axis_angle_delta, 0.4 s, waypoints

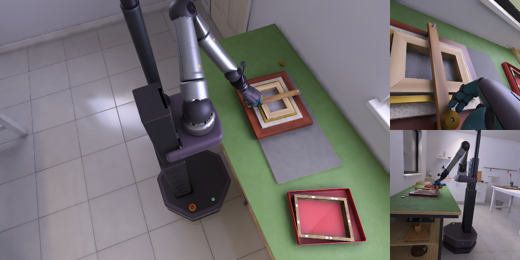R 386 98 916, 0 0 -100, 76 -65 0, 36, tips 15 21 124, 24 72 126, 6 72 126, -10 40 66, -22 39 59. Base. Camera -83 -459 1989, 12 43 -90, 94 -35 -4

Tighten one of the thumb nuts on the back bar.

position: 0.0 0.1 0.0; rotation: -0.01 0.00 1.00 56.3; gripper: 3.6; thumb: 0.0 0.0 0.0; index: 0.0 0.0 0.0; middle: 0.0 0.0 0.0; ring: 0.0 0.0 0.0; little: 0.0 0.0 -0.1
base: 0.0 0.0 0.0
